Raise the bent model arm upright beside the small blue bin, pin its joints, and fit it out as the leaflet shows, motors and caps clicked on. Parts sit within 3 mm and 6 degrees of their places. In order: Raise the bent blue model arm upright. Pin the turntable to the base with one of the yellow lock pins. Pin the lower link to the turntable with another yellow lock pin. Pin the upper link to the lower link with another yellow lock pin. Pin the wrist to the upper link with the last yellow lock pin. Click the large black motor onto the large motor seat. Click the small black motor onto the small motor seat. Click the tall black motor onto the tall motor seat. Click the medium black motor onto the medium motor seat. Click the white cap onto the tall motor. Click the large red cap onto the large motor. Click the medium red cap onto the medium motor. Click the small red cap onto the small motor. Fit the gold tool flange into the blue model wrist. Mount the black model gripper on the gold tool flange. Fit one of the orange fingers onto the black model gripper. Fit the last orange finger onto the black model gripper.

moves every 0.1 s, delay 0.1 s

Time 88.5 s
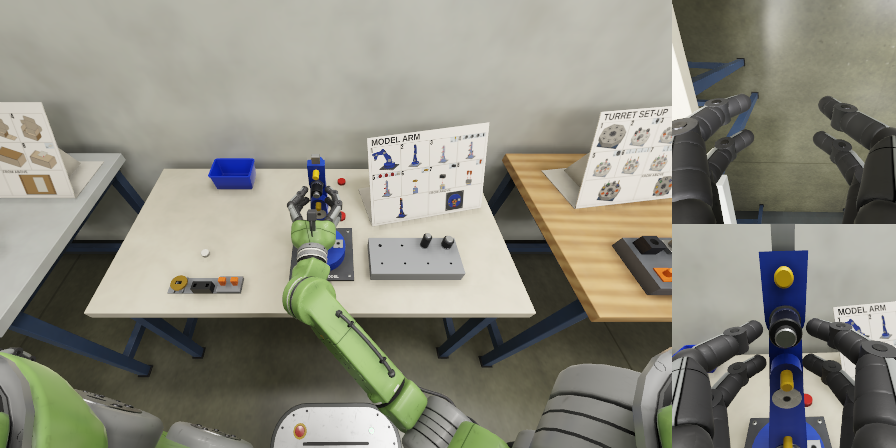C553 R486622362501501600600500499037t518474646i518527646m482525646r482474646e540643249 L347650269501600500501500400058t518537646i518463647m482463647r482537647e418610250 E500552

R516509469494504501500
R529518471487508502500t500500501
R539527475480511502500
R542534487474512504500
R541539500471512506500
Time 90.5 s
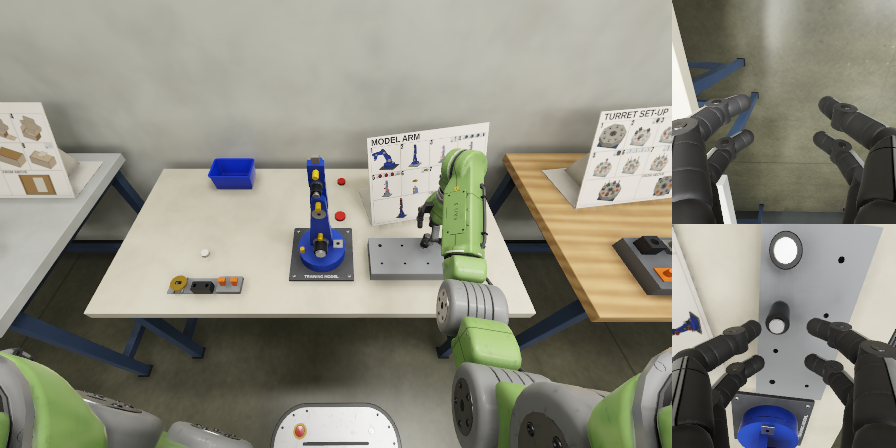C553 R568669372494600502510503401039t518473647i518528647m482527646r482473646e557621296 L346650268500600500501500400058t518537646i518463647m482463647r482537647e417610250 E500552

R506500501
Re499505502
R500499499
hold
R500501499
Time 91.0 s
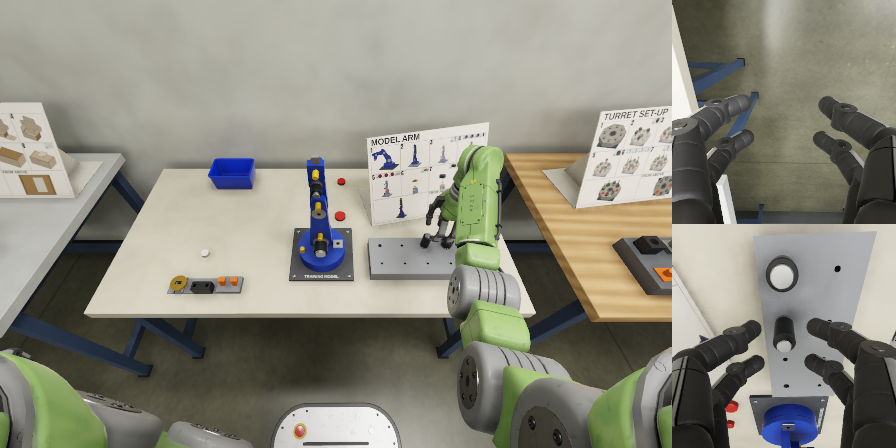C553 R572669374489599500499500400039t518473647i518528647m482527646r482473646e561619300 L346650268500600500501500400058t518537646i518463647m482463647r482537647e417610250 E500552

R500509500
R500517500499499499500
R500518500
R500516499
R500515498
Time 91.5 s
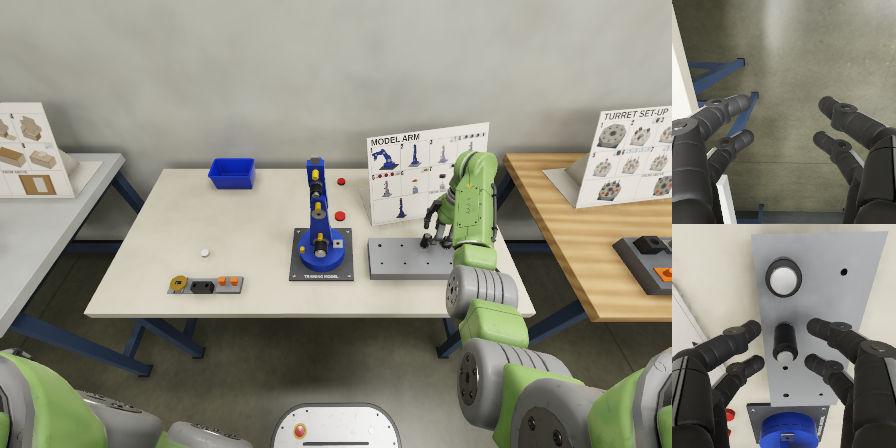C553 R572675374490600499500499400039t518473647i518528647m482527646r482473646e560620300 L346650268500600500501500400058t518537646i518463647m482463647r482537647e417610250 E500552

R500514499t500504499i500496499m500498500r500502500
R501514499t500506499i500494499m500496500r500505500
R501513499t500505500i500494500m500496500
R501508499t500504500i500496500m500496500r500505500
Rt500504500i500496500m500496500r500505500
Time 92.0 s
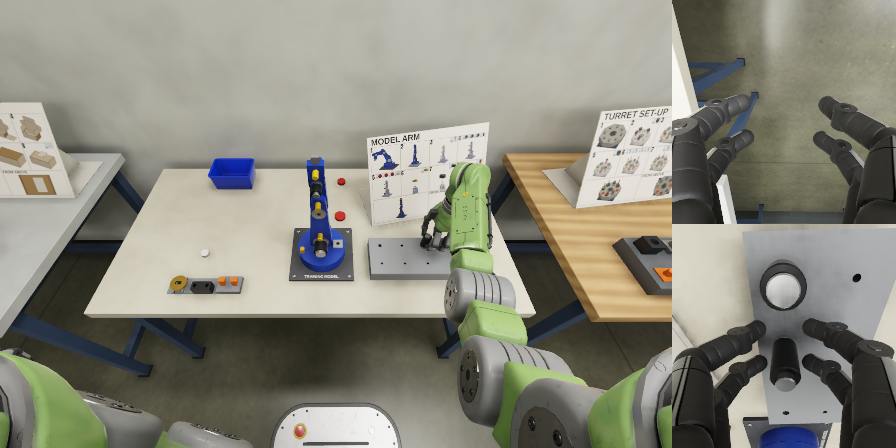C553 R572683374490600499500499400030t518478646i518523646m482524646r482476646e560622300 L346650268500600500501500400058t518537646i518463647m482463647r482537647e417610250 E500552

Rt500505500i500495500m500496500
Ri500495500m500496500r500504500
Rt500504500i500495500m500501500r500505500
Rt500504500i500495500m500501500r500499500
Rt500504500i500495500r500499500
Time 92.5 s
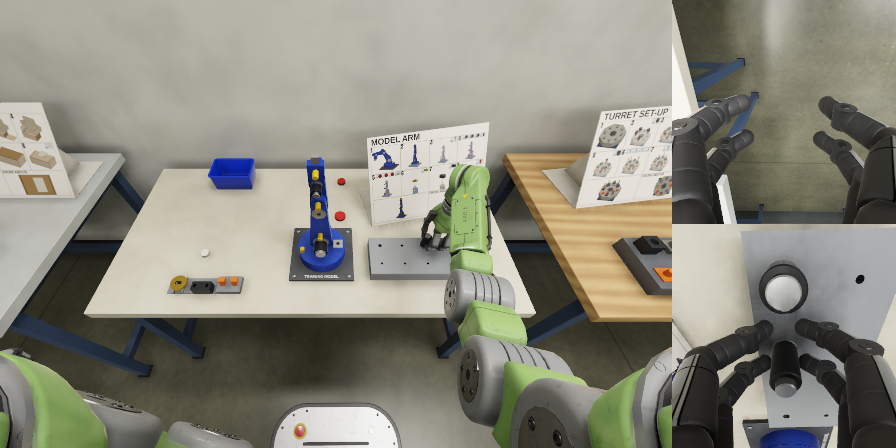C553 R572684374490600499500499400017t518484646i518517647m482521647r482481647e560622300 L346650268500600500501500400058t518537646i518463647m482463647r482537647e417610250 E500552

Rt500504500i500495500
Rt501504500i500495500
Rt501504500i500495500
Rt500504500i500495500
Rt500504500i500495500
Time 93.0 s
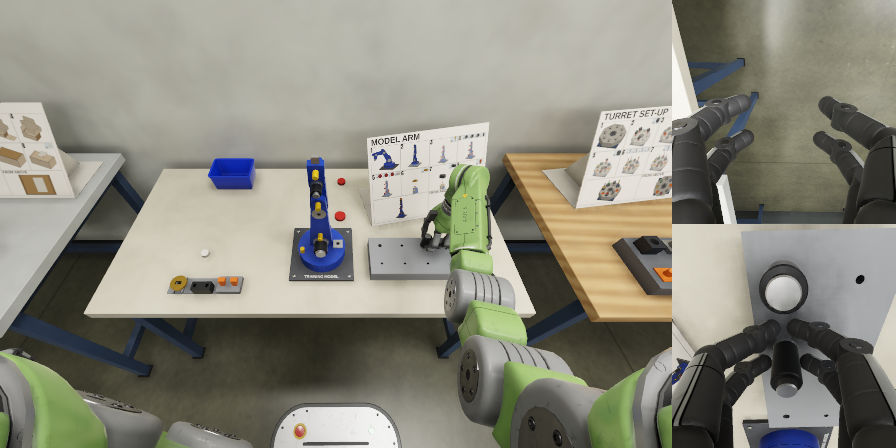C553 R572684374490600499500499400004t519491646i518510647m482522647r482480647e560622299 L346650268500600500501500400058t518537646i518463647m482463647r482537647e417610250 E500552

Ri500498500m500499500r500501500
Rt500508496i500487494m500486496r500515495
Rt500519489i500471482m500469486r500531485
Rt500529480i500459468m500455473r500544472
Rt500531478i500457464m500453469r500546469
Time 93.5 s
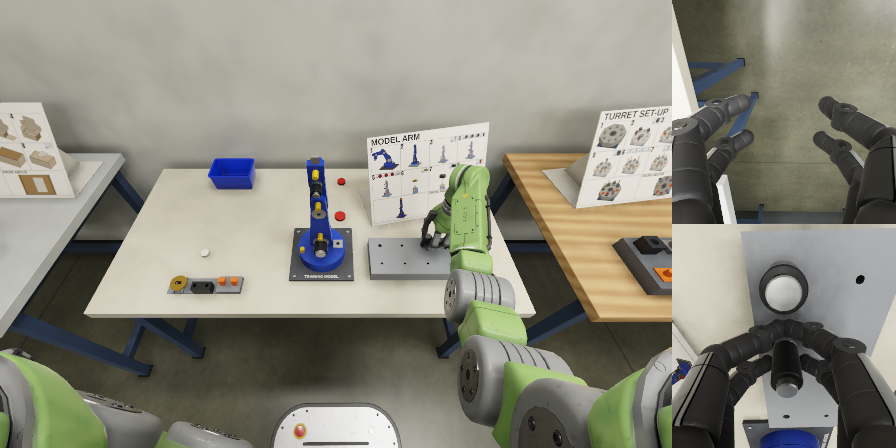C553 R572684374490600499500499400000t519495645i518505646m482519646r482483646e560622299 L346650268500600500501500400058t518537646i518463647m482463647r482537647e417610250 E500552

Rr500545469
Rt500529479
Rt500529479
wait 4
R498488499
R493478499
R477480499
R462489499
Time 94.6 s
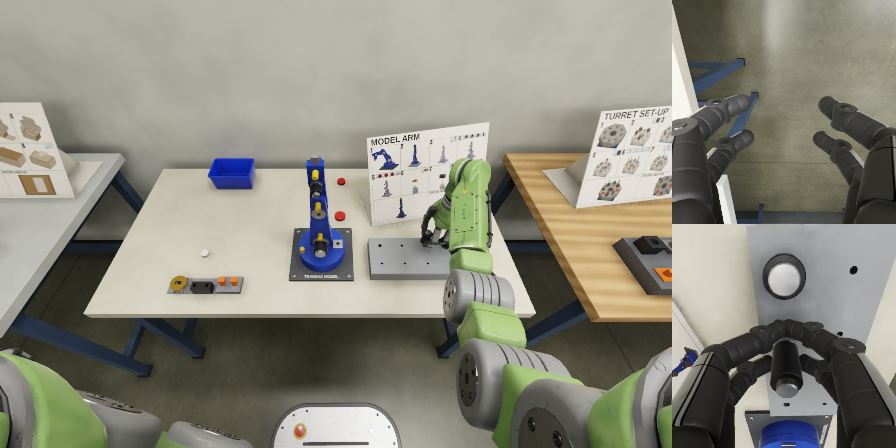C553 R570678374490600500500500400000t519496645i518505646m482519646r482484646e560622299 L346650268500600500501500400058t518537646i518463647m482463647r482537647e417610250 E500552

R454493499
R453494499
R453495499
R453495499
R453494498
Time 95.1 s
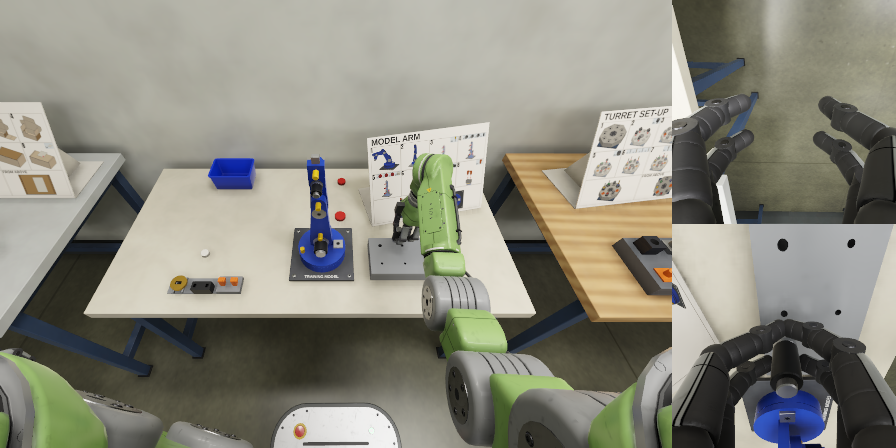C553 R546675374491600499500499400000t519496645i518505646m482519646r482484646e550623298 L346650268500600500501500400058t518537646i518463647m482463647r482537647e417610250 E500552

R453494498
R453494499
R454494499
R454494499
R455495499
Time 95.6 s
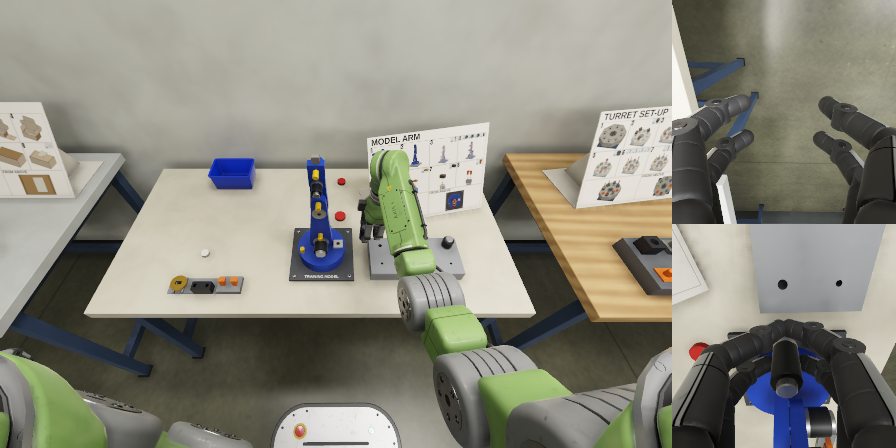C553 R520673374491600499500499400000t519496645i518505646m482519646r482484646e539622299 L346650268500600500501500400058t518537646i518463647m482463647r482537647e418610250 E500552

R460498499
R469502498
R482508498500501501500
R494511499
R500508500
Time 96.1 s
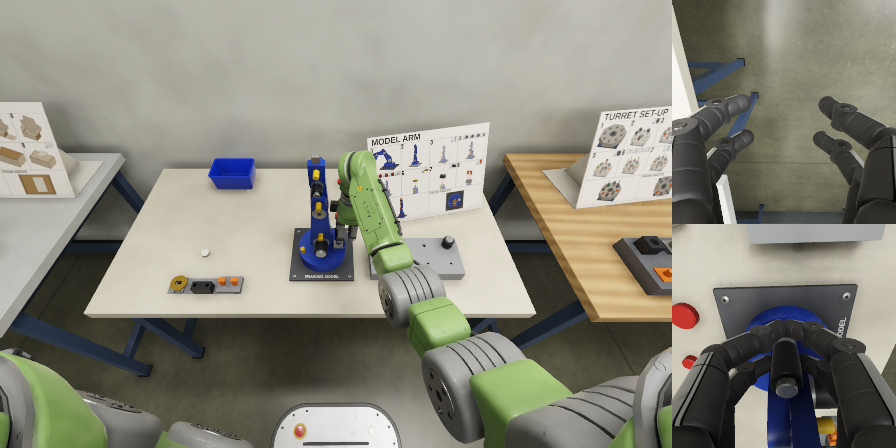C553 R504675374490600499500499400000t519496645i518505646m482519646r482484646e531620300 L347650268500600500501500400058t518537646i518463647m482463647r482537647e418610250 E500552

hold
hold
hold
R501500498
R501502498501499501500
R501503498
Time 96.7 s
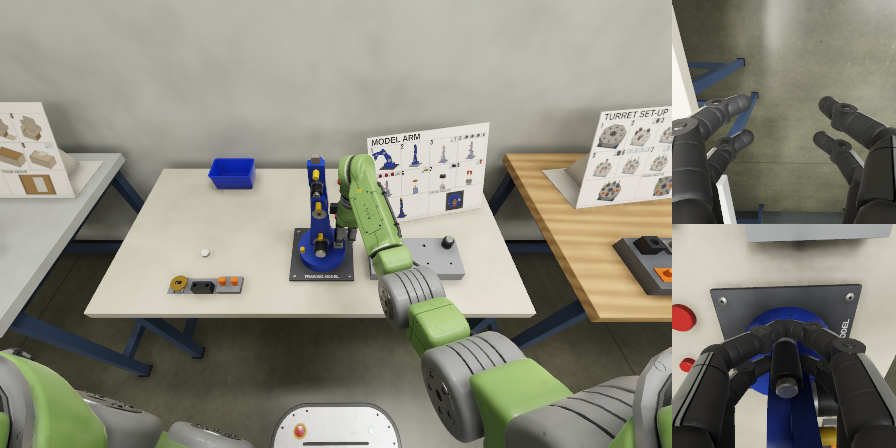C553 R504676374490599499500499400000t519496645i518505646m482519646r482484646e531621300 L347650268501600500501500400058t518537646i518463647m482463647r482537647e418610250 E500552

R501502499
R501502499
R501502499
R501502499
hold
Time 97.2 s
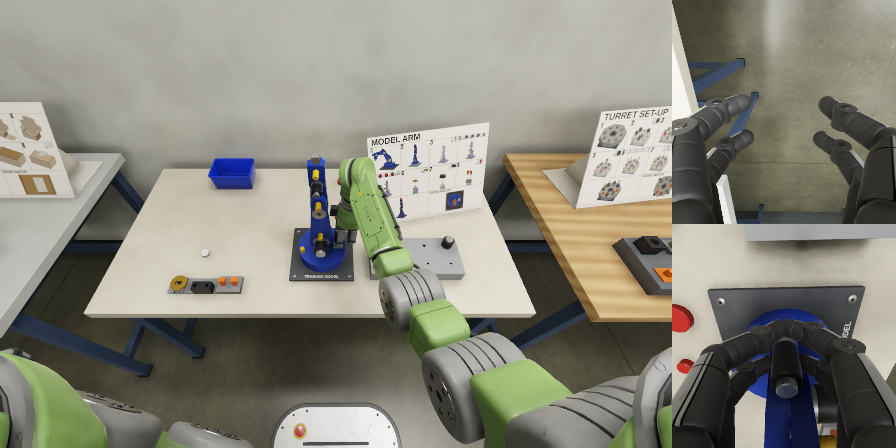C553 R504678374489599500500500400000t519496645i518505646m482519646r482484646e531622300 L346650268501600500501500400058t518537646i518463647m482463647r482537647e418610250 E500552

hold
hold
R501501499
R501503499
R501504499499501500500
R501504499
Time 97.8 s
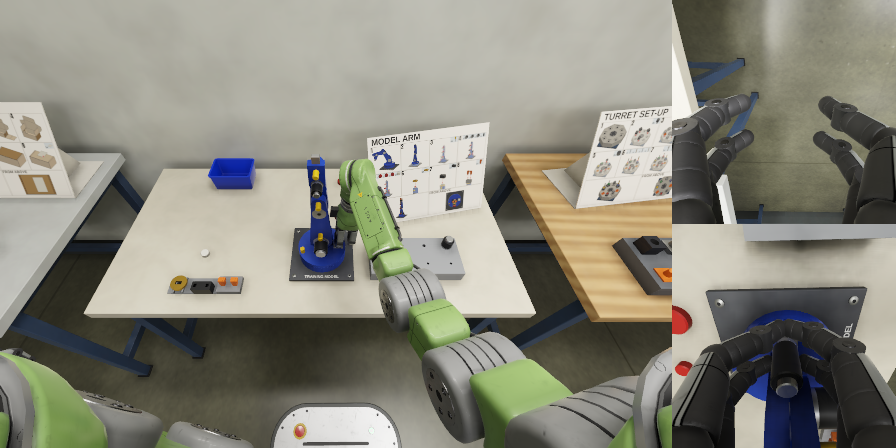C553 R504679374489599500500500400000t519496645i518505646m482519646r482484646e531622300 L346650268500600500501500400058t518537646i518463647m482463647r482537647e418610250 E500552

R501504499
R501504499
R501504498
hold
Rm500455470
hold
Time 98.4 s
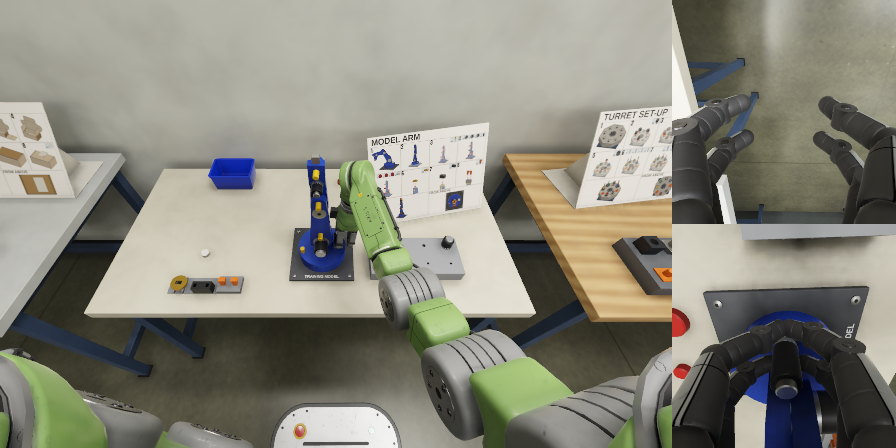C553 R504681374489599499499499400000t519496645i518505646m482519646r482484645e531622300 L347650268500600500501500400058t518537646i518463647m482463647r482537647e418610250 E500552

hold
Rt500521485i500466474m500462478r500537477
R502502499t500500496i500492492m500483493r500515493
Rt500481501i500517500m500504500r500494500
Rt500478502i500523502m500508501r500489501
R501501498m500509501r500488501
Rr500491501
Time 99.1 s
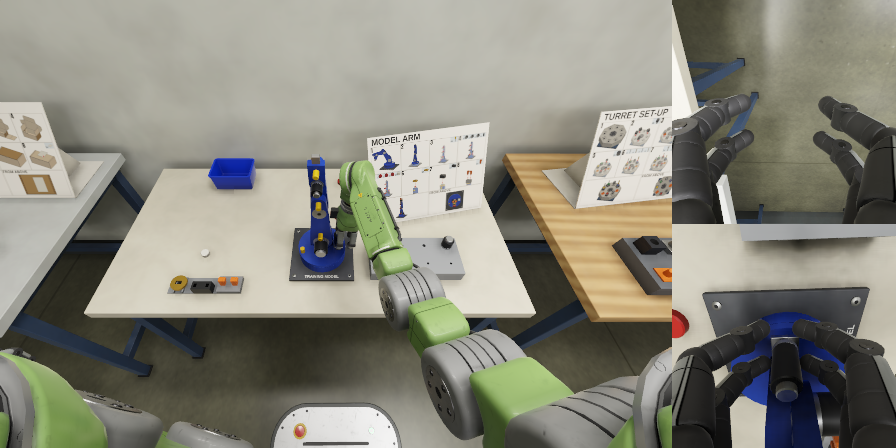C553 R504681374489599499499499400027t519477646i518520646m482524646r482477646e531622300 L347650268500600500501500400058t518537646i518463647m482463647r482537647e418610250 E500552

Rm500503500r500497500
R501499499m500500501
Rm500499500r500501500
hold
hold
R501490499
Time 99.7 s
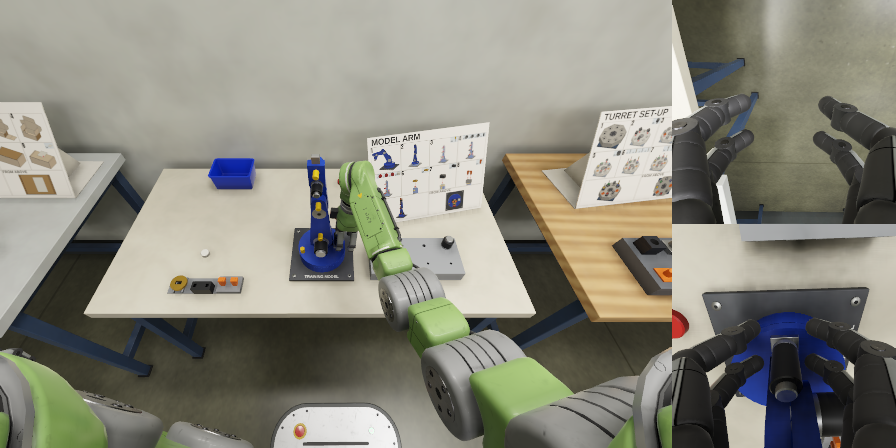C553 R504681374489599499500499400039t519472646i518527647m482527647r482472646e531622300 L346650268501600500501500400058t518537646i518463647m482463647r482537647e418610250 E500552

R501480499
R501475499
R504476499500499500500t500498500i500502500m500502500r500498500
R520482498500493499500
R537489498500486499500i500502500
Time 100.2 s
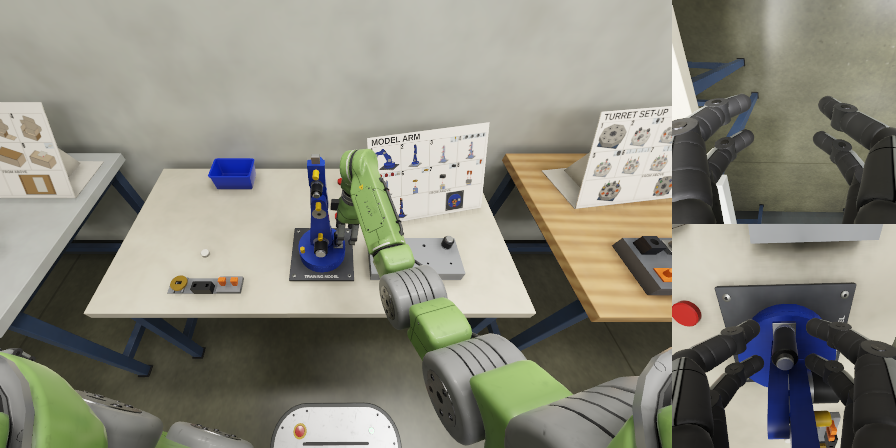C553 R505671374489599499501500400041t519471646i518528647m482528647r482472646e531620300 L347650268501600500501500400058t518537646i518463647m482463647r482537647e418610250 E500552

R550495497501481499500
R558499497501478498500
R560501496501477498500e523504496
R559501496501477498500
R559501496501478497500
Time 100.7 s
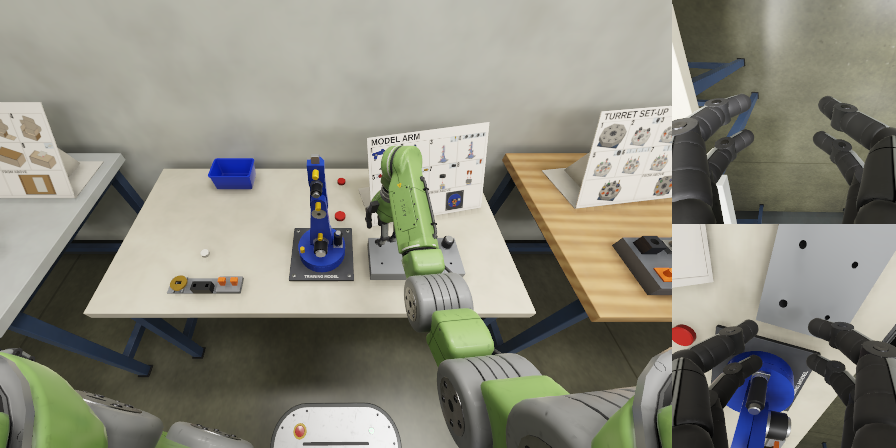C553 R533669372492600498537501407043t519470646i518529647m482529647r482471646e542621298 L346650268501600500501500400058t518537646i518463647m482463647r482537647e417610250 E500552

R559501497501478497500
R560501496502477497500
R560501496502477498500
R560501496501477498500
R558501497501478497500
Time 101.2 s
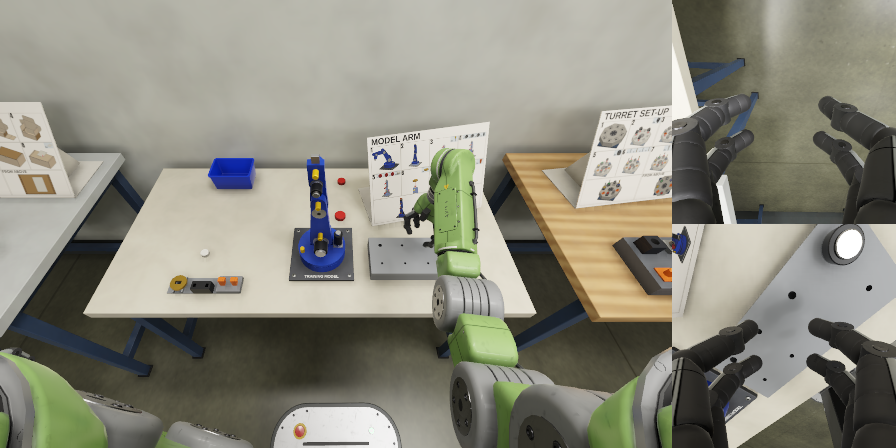C553 R561670371496600499568501427043t519470646i518529647m482529647r482471646e554620296 L346650268501600500501500400058t518537646i518463647m482463647r482537647e417610250 E500552

R549501497501482498500
R536500497501486498500
R520499498501492499500
hold
hold
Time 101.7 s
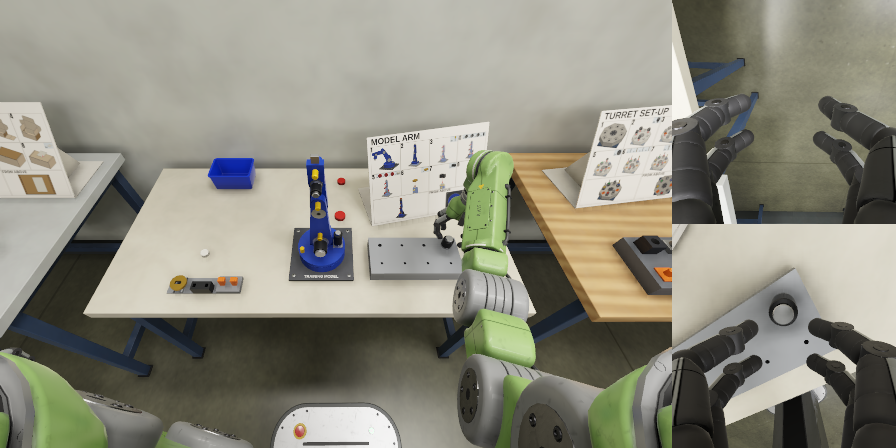C553 R583670370499600500587500450043t519470646i518529647m482529647r482471646e562618297 L346650268500600500501500400058t518537646i518463647m482463647r482537647e417610250 E500552

hold
hold
hold
R500500499
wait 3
R500512499
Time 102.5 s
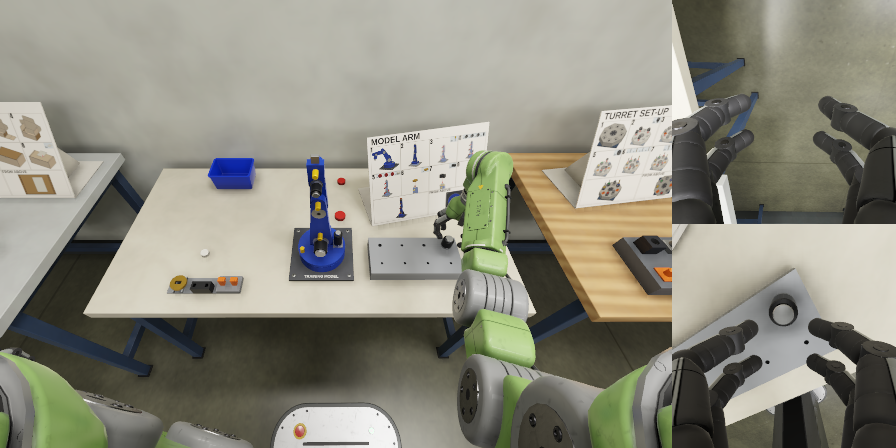C553 R583671370500600500586500450043t519470646i518529647m482529647r482471646e562618296 L346650268500600500501500400058t518537646i518463647m482463647r482537647e417610250 E500552

R499524499501500499500
R499526499
R500520499t500502500i500497500m500497500r500502500
R501517499t500504500i500495500m500495500r500504500
R501516499i500495500
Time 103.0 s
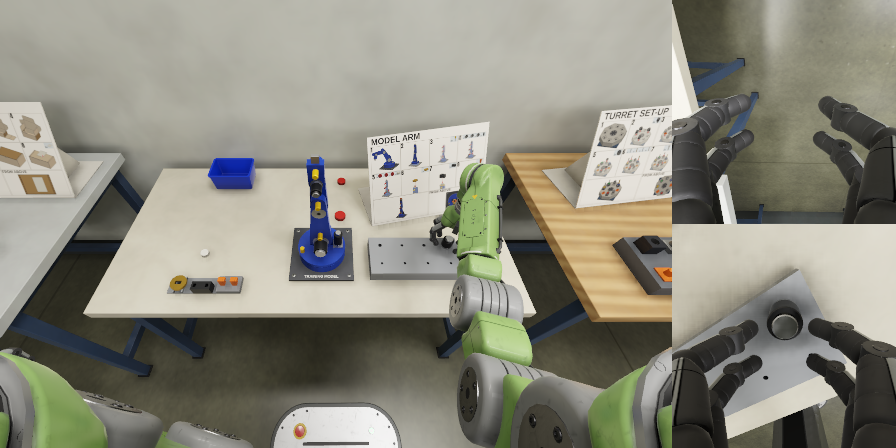C553 R582680370501600500587500450042t519471646i518529647m482529647r482471646e562621296 L346650268500600500501500400058t518537646i518463647m482463647r482537647e417610250 E500552

R501510499t500504500i500495500m500495500r500504500
Rt500504500i500495500m500495500r500504500
Rt500504500i500495500m500495500r500504500
Rt500504500i500499500m500495500r500504500
Rt500499500m500495500r500504500
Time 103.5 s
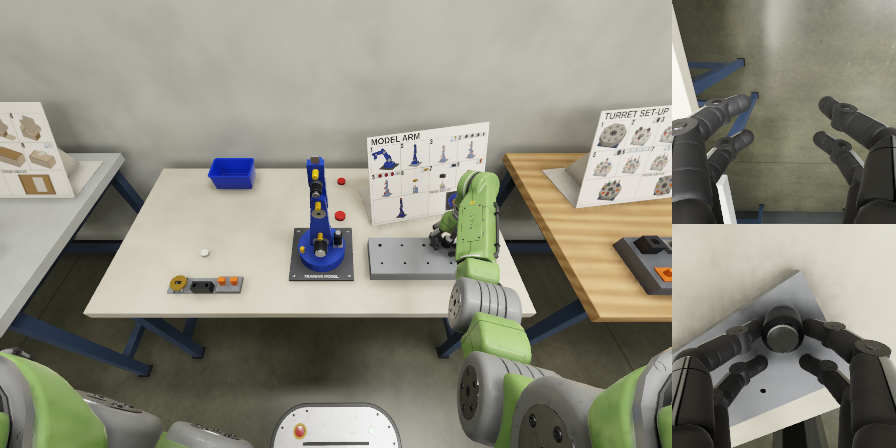C553 R583685370500600500586500450030t519476646i518523647m482521647r482477646e562623295 L346650268500600500501500400058t518537646i518463647m482463647r482537647e417610250 E500552

Rm500495500r500504500
Rm500495500r500504500
Rm500495500r500504500
Rm500495500r500504501
Rm500495500r500504501
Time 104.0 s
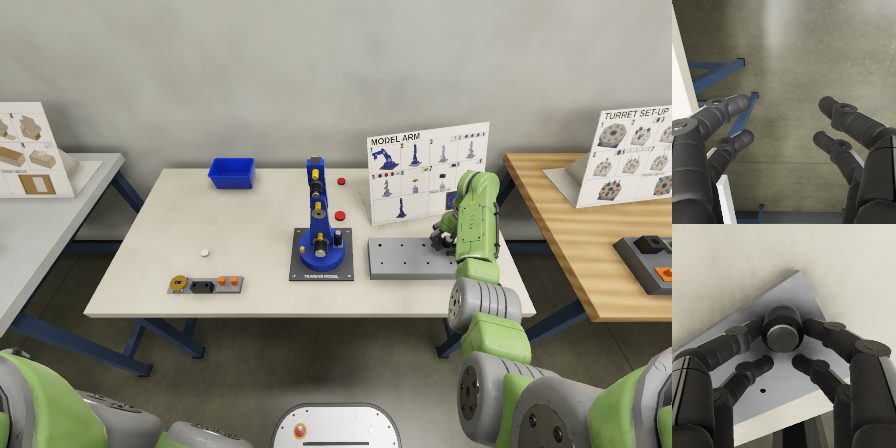C553 R583685370501600500586500450032t519475646i518523647m482514647r482482646e561623295 L346650268500600500501500400058t518537646i518463647m482463647r482537647e417610250 E500552

Rm500495500r500504500
Rm500495500r500506500
Rm500495500r500506500
Rm500496500r500505500
Rm500497500r500506500
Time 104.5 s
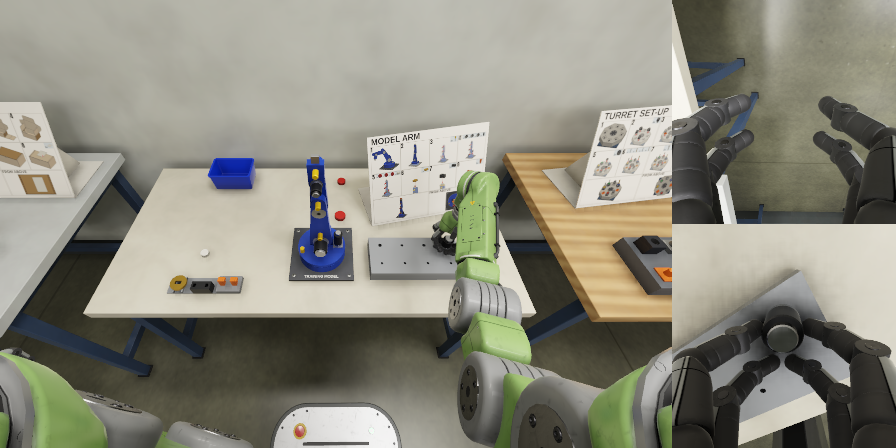C553 R583685370501600500586500450032t519475646i518523647m482507647r482489647e562623295 L346650268500600500501500400058t518537646i518463647m482463647r482537647e417610250 E500552

Rt500506498i500490497m500491496r500509496
Rt500520493i500471488m500474484r500526484
Rt500531485i500457475m500460468r500539469
Rt500534482i500454470m500457463r500542465
Rt500534482i500454470
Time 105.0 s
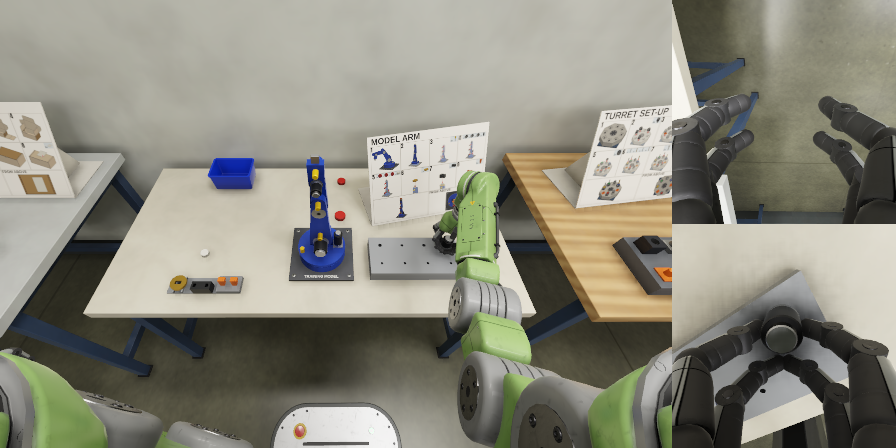C553 R583685370501600500586500450026t519478646i518520646m482504646r482494645e561623295 L346650268500600500501500400058t518537646i518463647m482463647r482537647e417610250 E500552

R500497499
R498488499
R493480497502499500500
R474482491507496497500
R454489484512494495500
